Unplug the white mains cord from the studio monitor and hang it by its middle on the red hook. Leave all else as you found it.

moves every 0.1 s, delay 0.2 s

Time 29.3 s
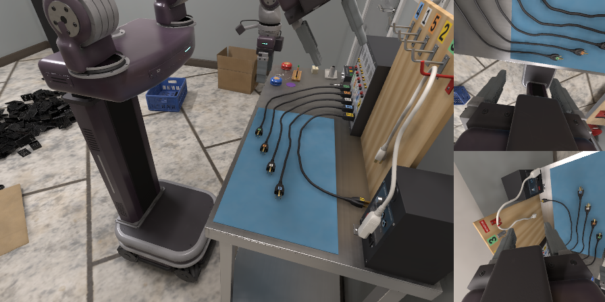C541 R549540356555581480423558527061e457460381 L532593451499600500468500405094e503473461

hold
hold
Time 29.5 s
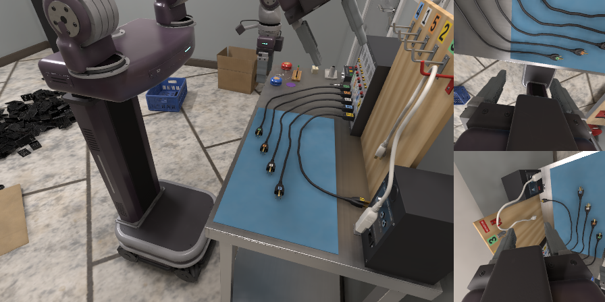C541 R549540356555581480423558527061e457460381 L532593451499600500468500405094e503473461

hold
hold
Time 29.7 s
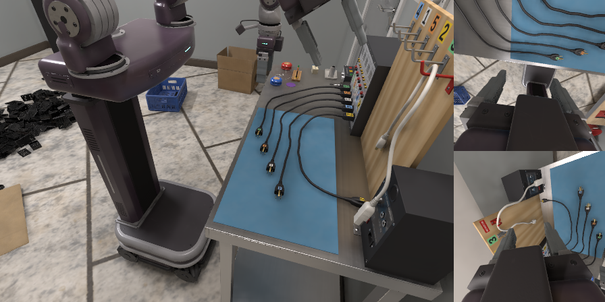C541 R549540356555581480423558527061e457460381 L532593451499600500468500405094e503473461

hold
hold
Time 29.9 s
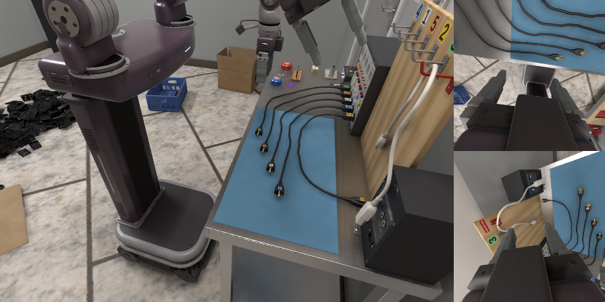C541 R549540356555581480423558527061e457460381 L532593451499600500468500405094e503473461

hold
hold
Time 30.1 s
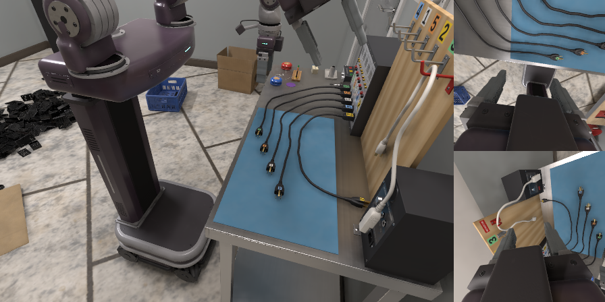C541 R549540356555581480423558527061e457460381 L532593451499600500468500405094e503473461

hold
hold
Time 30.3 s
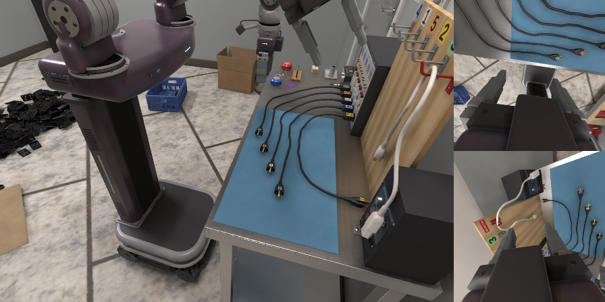C541 R549540356555581480423558527061e457460381 L532593451499600500468500405094e503473461

hold
hold
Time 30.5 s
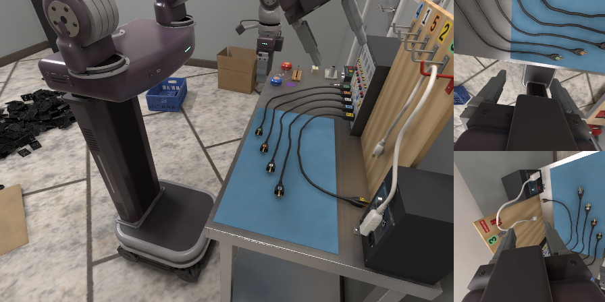C541 R549540356555581480423558527061e457460381 L532593451499600500468500405094e503473461

hold
hold
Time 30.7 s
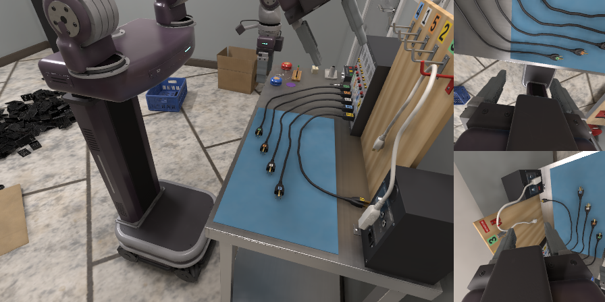C541 R549540356555581480423558527061e457460381 L532593451499600500468500405094e503473461

hold
hold
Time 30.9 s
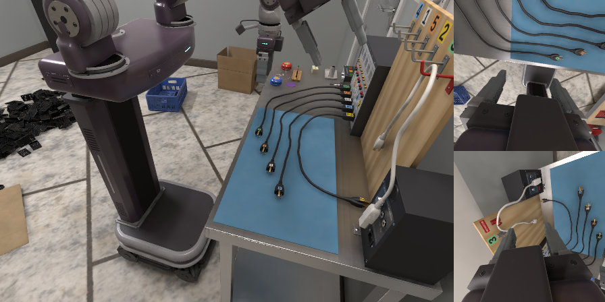C541 R549540356555581480423558527061e457460381 L532593451499600500468500405094e503473461

hold
hold
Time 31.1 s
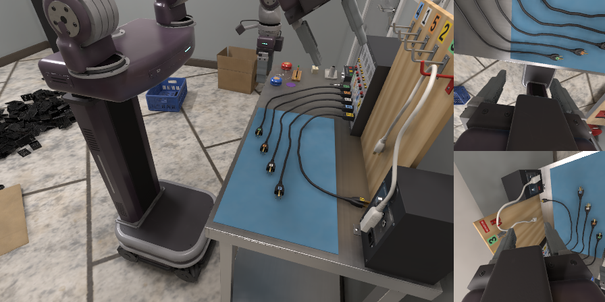C541 R549540356555581480423558527061e457460381 L532593451499600500468500405094e503473461

hold
hold
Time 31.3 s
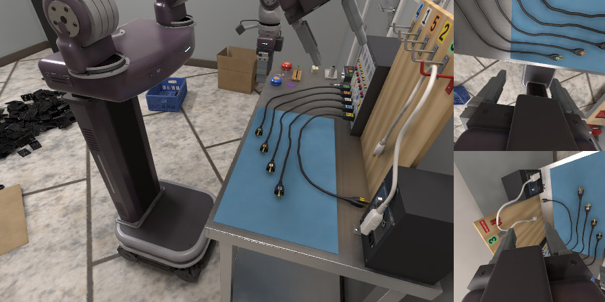C541 R549540356555581480423558527061e457460381 L532593451499600500468500405094e503473461

hold
hold
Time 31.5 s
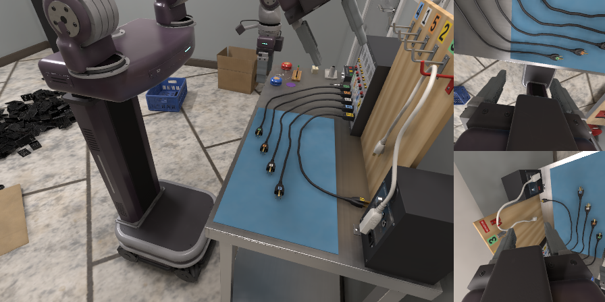C541 R549540356555581480423558527061e457460381 L532593451499600500468500405094e503473461

hold
hold
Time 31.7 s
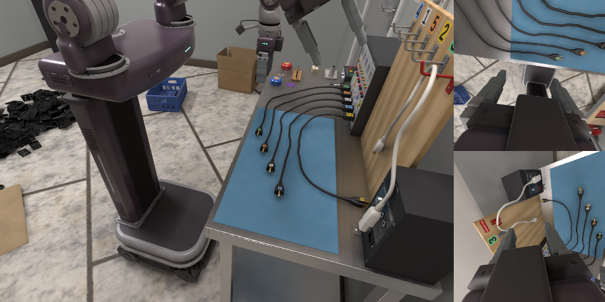C541 R549540356555581480423558527061e457460381 L532593451499600500468500405094e503473461

hold
hold
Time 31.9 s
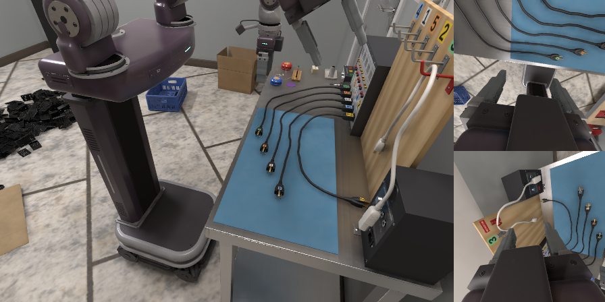C541 R549540356555581480423558527061e457460381 L532593451499600500468500405094e503473461

hold
hold
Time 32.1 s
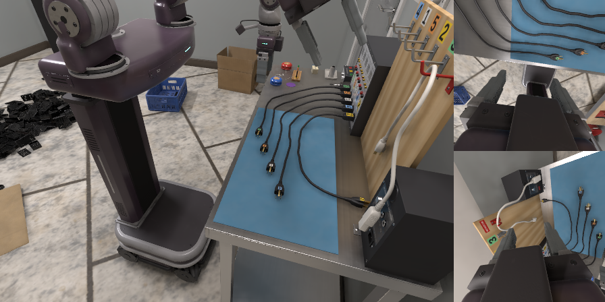C541 R549540356555581480423558527061e457460381 L532593451499600500468500405094e503473461

hold
hold
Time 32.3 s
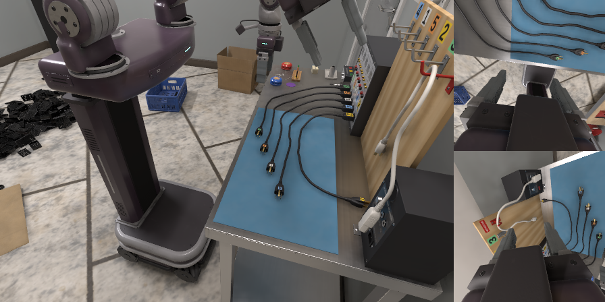C541 R549540356555581480423558527061e457460381 L532593451499600500468500405094e503473461

hold
hold
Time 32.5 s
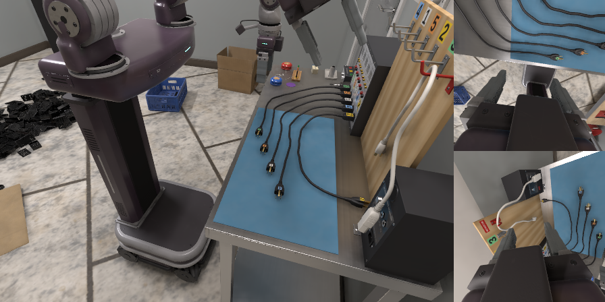C541 R549540356555581480423558527061e457460381 L532593451499600500468500405094e503473461

hold
hold
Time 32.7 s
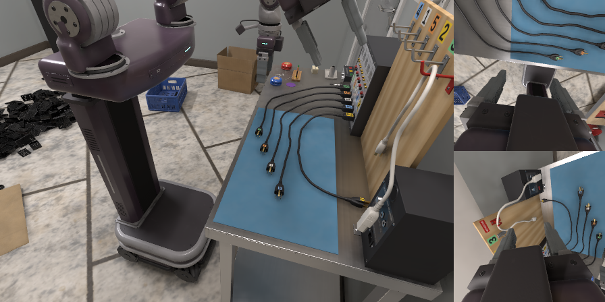C541 R549540356555581480423558527061e457460381 L532593451499600500468500405094e503473461

hold
hold
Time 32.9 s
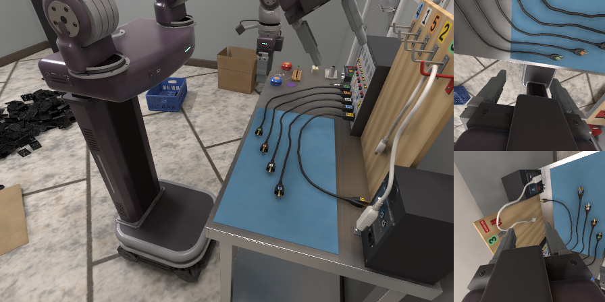C541 R549540356555581480423558527061e457460381 L532593451499600500468500405094e503473461

hold
hold
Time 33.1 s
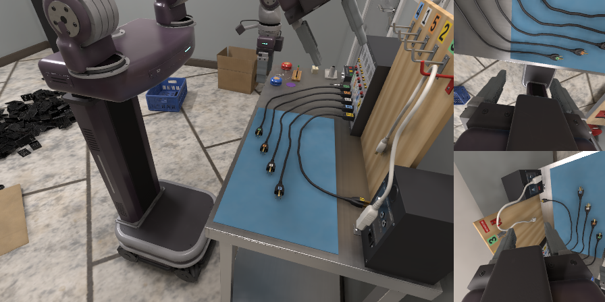C541 R549540356555581480423558527061e457460381 L532593451499600500468500405094e503473461

hold
hold
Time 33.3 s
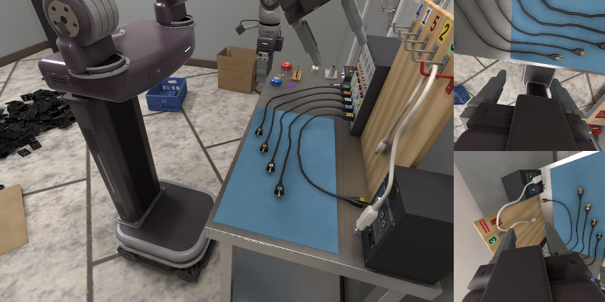C541 R549540356555581480423558527061e457460381 L532593451499600500468500405094e503473461

hold
hold
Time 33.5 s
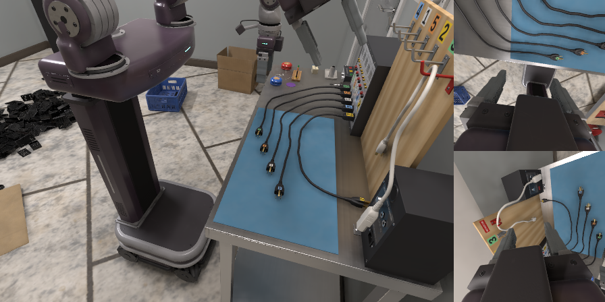C541 R549540356555581480423558527061e457460381 L532593451499600500468500405094e503473461

hold
hold
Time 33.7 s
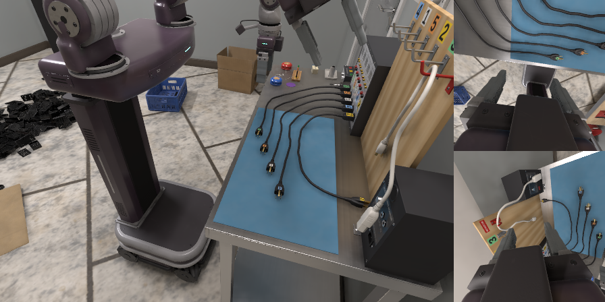C541 R549540356555581480423558527061e457460381 L532593451499600500468500405094e503473461

hold
hold
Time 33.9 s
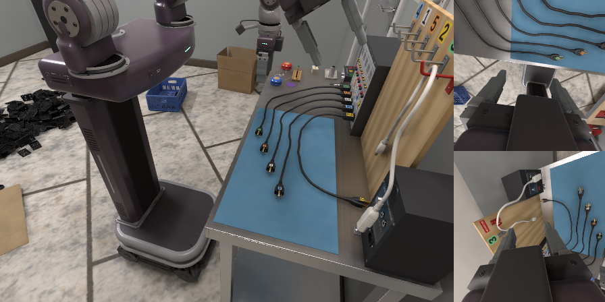C541 R549540356555581480423558527061e457460381 L532593451499600500468500405094e503473461

done
